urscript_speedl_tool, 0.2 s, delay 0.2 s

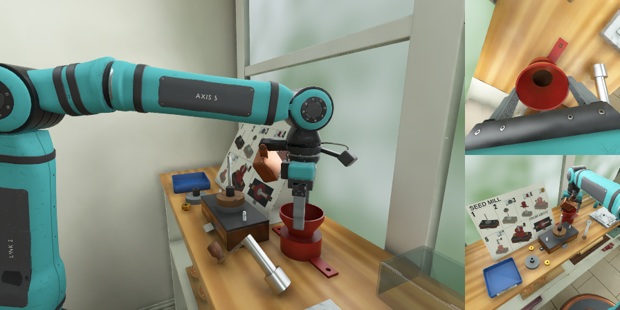R 145 244 490, 0 100 0, -37 0 -93, 93. Camera 334, -1 22 98, 100 3 0

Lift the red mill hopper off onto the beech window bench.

speedl(in_tool([0.001, -0.002, -0.005, 0.00, 0.00, 0.00]), a=5)
rq_move(1)
